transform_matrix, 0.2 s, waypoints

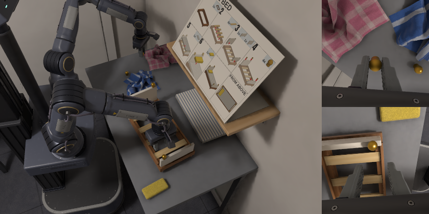R 446 -286 952, 0 0 -100, -95 -31 0, 38. L 470 356 851, 0 0 -100, -59 -81 0, 19. Base. Camera 320 -866 2019, 12 58 -81, 98 -20 1
right matrix: 0.309 -0.951 0.002 0.446 -0.951 -0.309 0.000 -0.286 0.001 -0.002 -1.000 0.952; gripper: 0.038
left matrix: 0.807 -0.591 0.002 0.470 -0.591 -0.807 -0.002 0.356 0.003 0.001 -1.000 0.851; gripper: 0.019
base: 0.000 0.000 0.000

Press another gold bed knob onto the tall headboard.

right matrix: 0.309 -0.951 0.002 0.446 -0.951 -0.309 0.001 -0.286 0.000 -0.003 -1.000 0.952
left matrix: 0.769 -0.639 0.001 0.458 -0.639 -0.769 -0.003 0.326 0.003 0.002 -1.000 0.881; gripper: 0.000
